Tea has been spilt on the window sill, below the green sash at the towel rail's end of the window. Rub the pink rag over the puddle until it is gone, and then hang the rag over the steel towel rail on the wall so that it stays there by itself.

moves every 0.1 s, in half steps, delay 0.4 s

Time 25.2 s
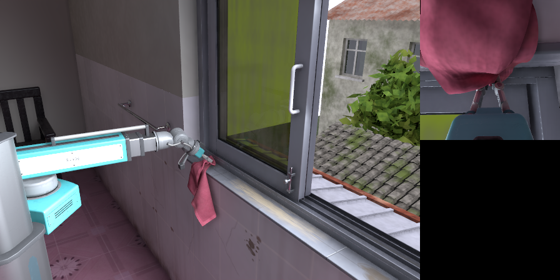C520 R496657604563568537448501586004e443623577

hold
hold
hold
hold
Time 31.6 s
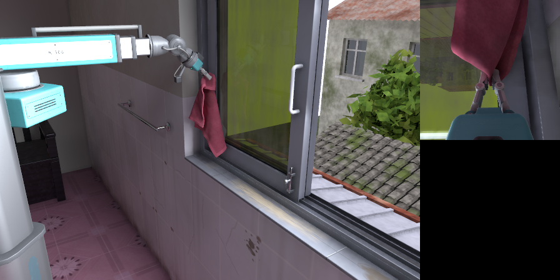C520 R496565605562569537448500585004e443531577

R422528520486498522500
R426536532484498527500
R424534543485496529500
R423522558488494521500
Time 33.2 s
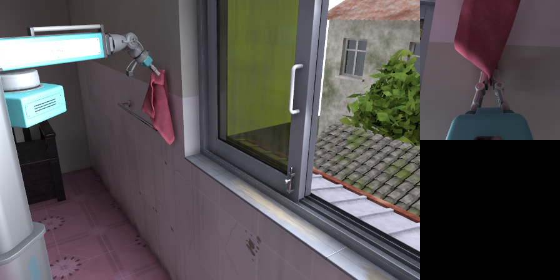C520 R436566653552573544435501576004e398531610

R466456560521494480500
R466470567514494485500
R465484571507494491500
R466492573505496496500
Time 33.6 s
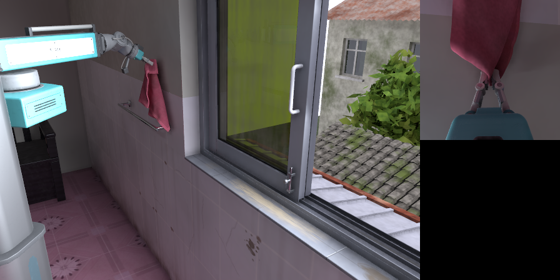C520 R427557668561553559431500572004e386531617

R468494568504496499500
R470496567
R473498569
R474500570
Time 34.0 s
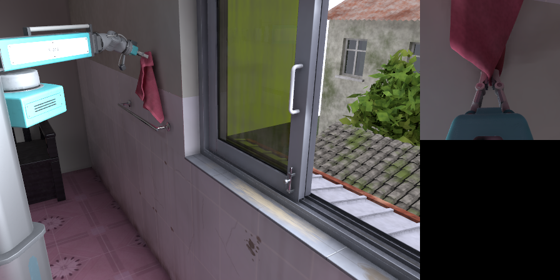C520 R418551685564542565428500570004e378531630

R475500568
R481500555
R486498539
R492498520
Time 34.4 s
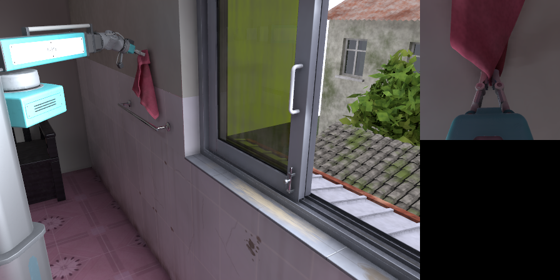C520 R412551700563541566428500569004e374531644

hold
hold
hold
hold
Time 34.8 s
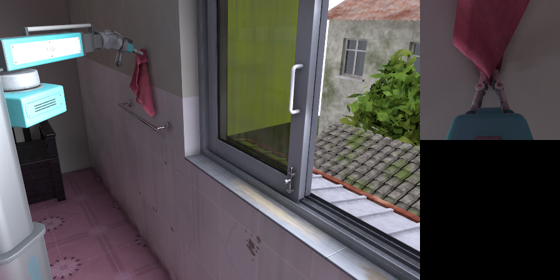C520 R409551709563541566428500569004e372531652

hold
hold
hold
hold
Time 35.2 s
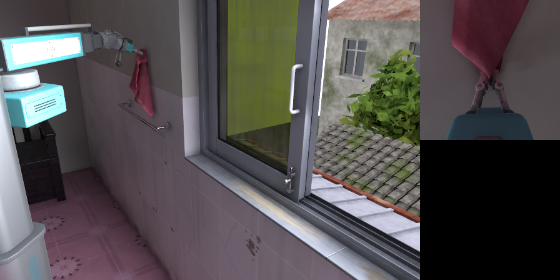C520 R409551709563541566428500569004e372531653

hold
hold
hold
hold
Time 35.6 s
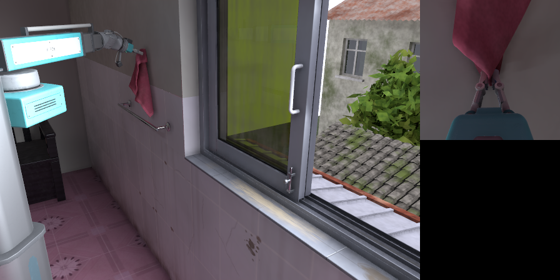C520 R409551709563541566428500569004e372531653

hold
hold
hold
R500500500
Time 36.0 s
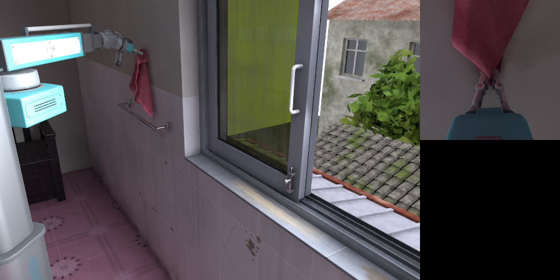C520 R409551709563541566428500569004e372531653

R500504500
R500512500e500514500
R500522500e500524500
R500530500e500532500
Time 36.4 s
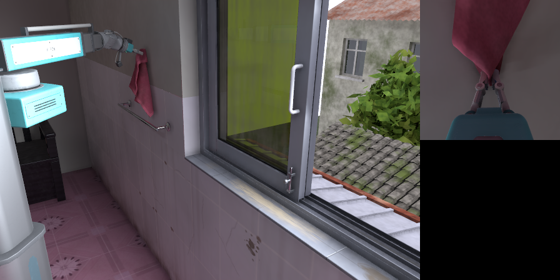C520 R409551709563541566428500569004e372531653

R500538500e500538500
R500546500e500542500
R500552500e501544502
R500558500e501544502
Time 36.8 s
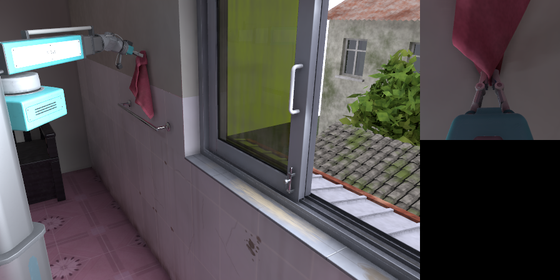C520 R409555709563541566428500569004e372535653

R500556500e501544502
R500550500e500544500
R499550498e500544500
R499550498e500544500
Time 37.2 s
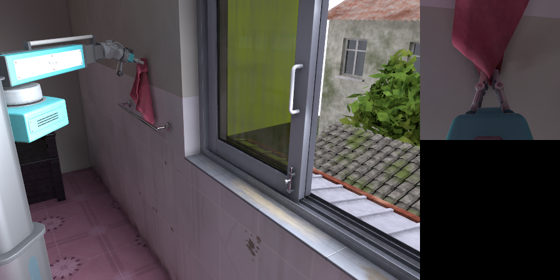C520 R409566709562542566428500569004e372545653

R500550500e500544500
R500550500e501544502
R500550500e500544500
R500550500e500544500
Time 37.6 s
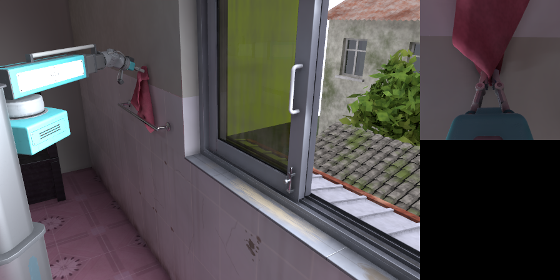C520 R409576709562543566428500569004e372555653

R500550500e500544500
R500550500e500544500
R500548500e500544500
R500552500e500544500
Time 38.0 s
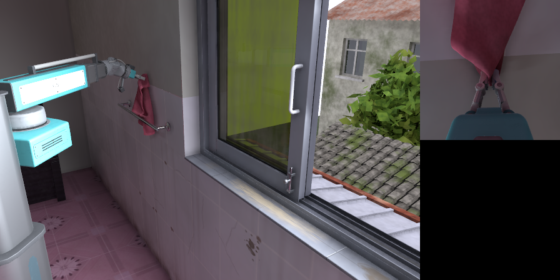C520 R409586709562542566428500569004e372565653

R500550500e500544500
R500552500e500544500
R500548500e500544500
R500550500e500544500
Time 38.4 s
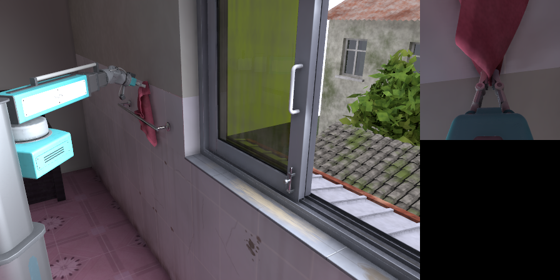C520 R409594709562542566428500569004e372572653

R499550498e500544500
R499550498e500544500
R500548500e500544500
R500548500e500544500
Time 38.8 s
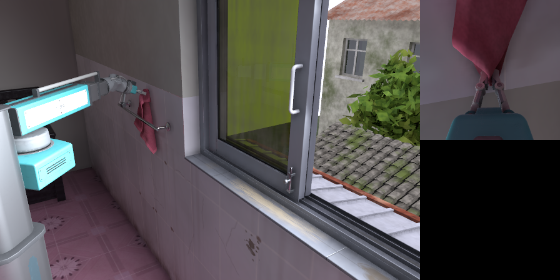C520 R409606709562542566428500569004e372585653

R500542500e498544501
R500534500e497540499
R500524500e498526501
R500512500e500514500
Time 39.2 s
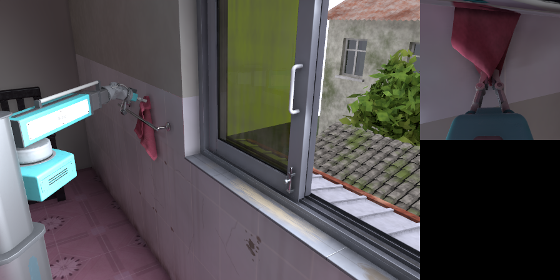C520 R409614709562542566428500569004e372592653

hold
hold
hold
R489500493
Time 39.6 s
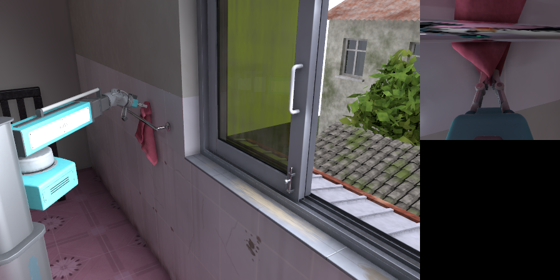C520 R409621709563541566428500569004e372601653

R476500485
R460498476
R452500470
R448504467496500501500
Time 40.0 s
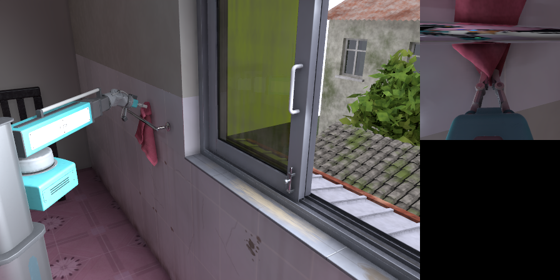C520 R409621709563541566428500569004e372601653

R449512469493500505500
R452520472491498510500
R457528473487498513500
R459536474482500517500
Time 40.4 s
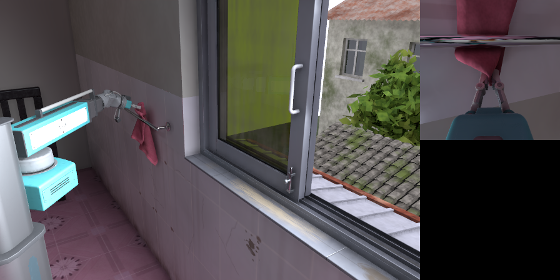C520 R399621702563542566428500569004e363601646

R461538478481500519500
R468540481479500520500
R478540484479500520500
R487538492479500520500
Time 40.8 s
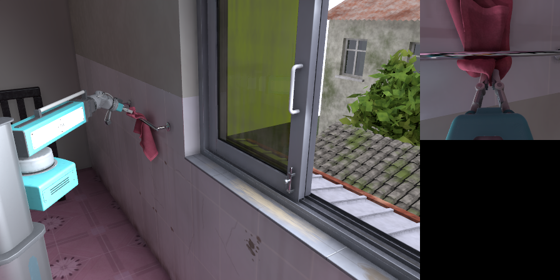C520 R390626697559551562428500569004e357601643

R494534496479498520500
R502530499479498520500
R507526502481500517500
R506520506486500513500
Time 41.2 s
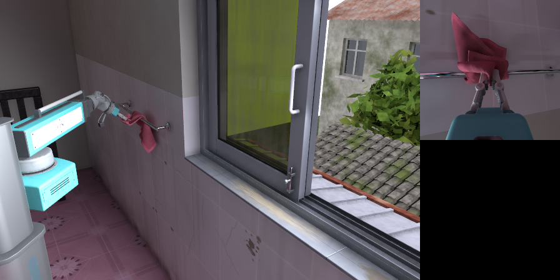C520 R384634693551567553428500569004e355601642

R506514504491500510500
hold
R502502499
hold
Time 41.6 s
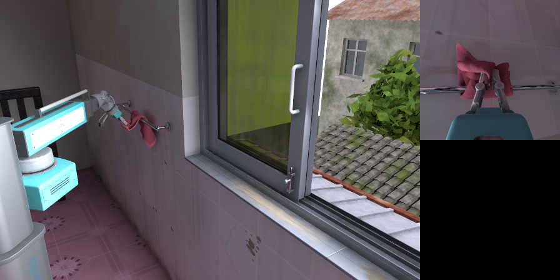C520 R384640693541580543428500569004e359601647

hold
hold
hold
hold
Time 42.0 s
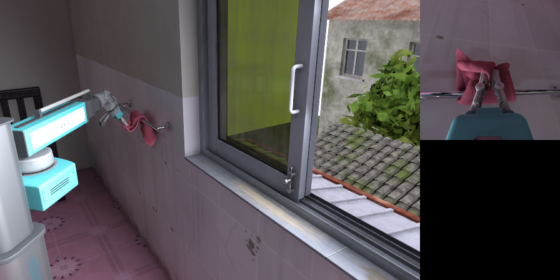C520 R385642694539583541428500569004e361601650

R500500500498500501510
hold
hold
hold
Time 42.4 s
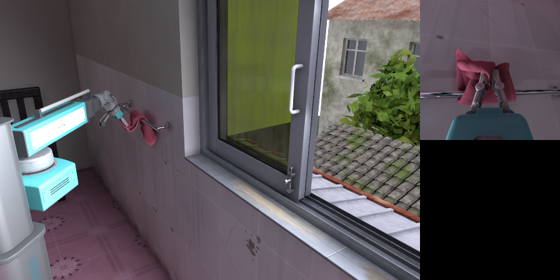C520 R385642694539583541428500569004e361601650

R500498500500500500515
hold
hold
hold
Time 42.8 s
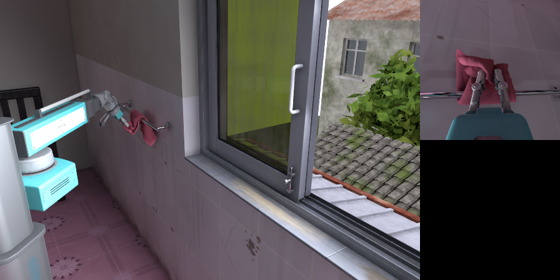C520 R385642694539583540428500569015e361601650

R500498500500500500514
hold
hold
hold
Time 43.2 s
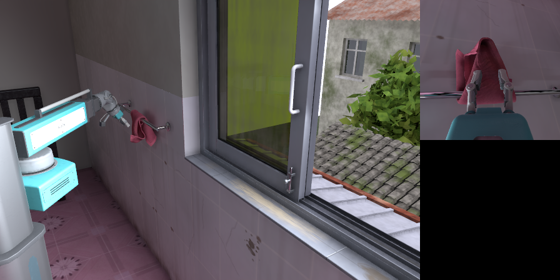C520 R385642694539583540428500569029e361601650

R497500497502498499509
R485494480505494496500
R467486461510492492516
R456480447511490490500
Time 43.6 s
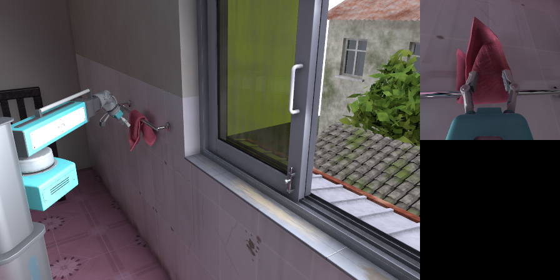C520 R385642694539583540428500569044e361601650

R455480448513488489513
R456480458513486489500
R461482473513488489500
R477488489508492493500
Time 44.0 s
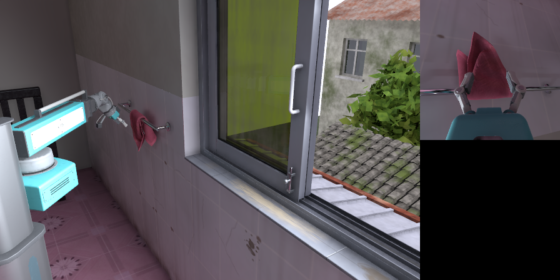C520 R380640688540579546425500566060e358601643

R491496499
hold
hold
hold
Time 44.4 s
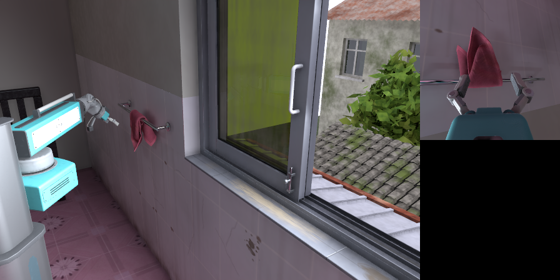C520 R371636680542571557419500559070e349601629

hold
hold
hold
hold
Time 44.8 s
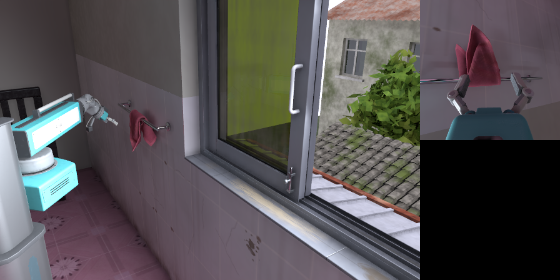C520 R371636680541571558419500558070e348601628

hold
hold
hold
hold
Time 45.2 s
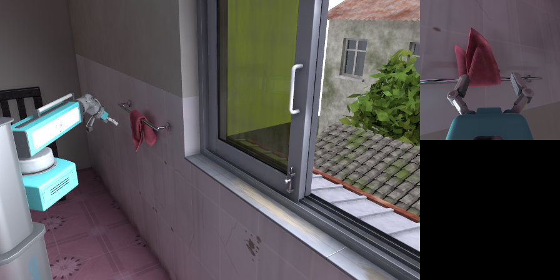C520 R371636680541571557419500558070e348601628

hold
hold
hold
hold
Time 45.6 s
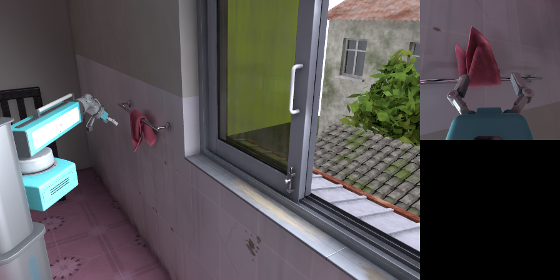C520 R371636680541571557419500558070e348601628

hold
hold
hold
hold
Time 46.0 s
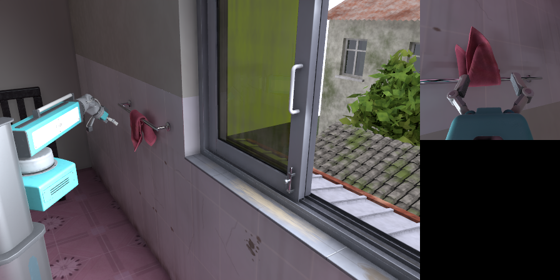C520 R371636680541571557419500558070e348601628

hold
hold
hold
hold
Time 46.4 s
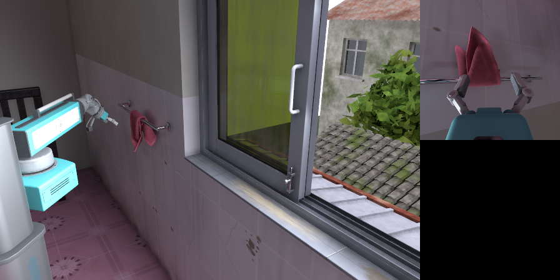C520 R371636680541571557419500558070e348601628

hold
hold
hold
hold
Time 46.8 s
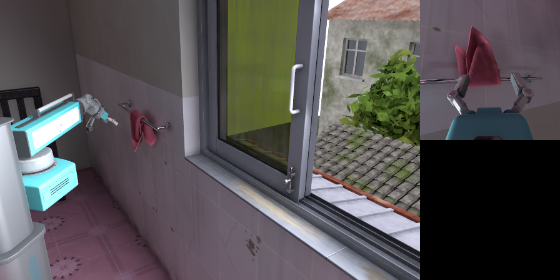C520 R371636680541571557419500558070e348601628

hold
hold
hold
hold
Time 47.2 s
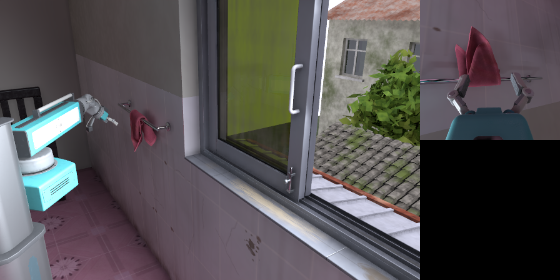C520 R371636680541571557419500558070e348601628

done
